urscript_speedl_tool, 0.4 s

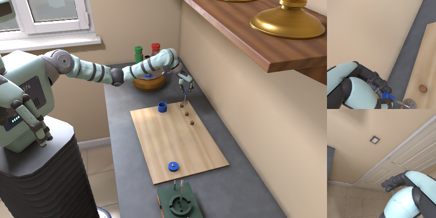R -236 288 312, 0 100 0, 91 0 -42, 81, tips 13 -10 103, 18 89 104, 3 90 105. L 115 726 1073, 1 100 0, -98 1 22, 6, tips 13 -29 104, 20 -47 106, 5 -48 105. Base. Camera 920, 0 62 79, 100 0 0

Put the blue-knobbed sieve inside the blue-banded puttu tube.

speedl(in_tool([0.000, 0.000, 0.000, 0.00, 0.00, 0.00]), a=5) # right
rq_move(0) # right
set_thumb([0.000, 0.000, 0.000]) # right
set_index([0.000, 0.000, 0.000]) # right
set_middle([0.000, 0.000, 0.000]) # right
speedl(in_tool([-0.138, 0.155, -0.111, 0.00, 0.00, -0.05]), a=5) # left
rq_move(255) # left
set_thumb([0.000, 0.000, 0.000]) # left
set_index([0.000, 0.000, 0.000]) # left
set_middle([0.000, 0.000, 0.000]) # left
set_base([0.000, 0.000, 0.000])
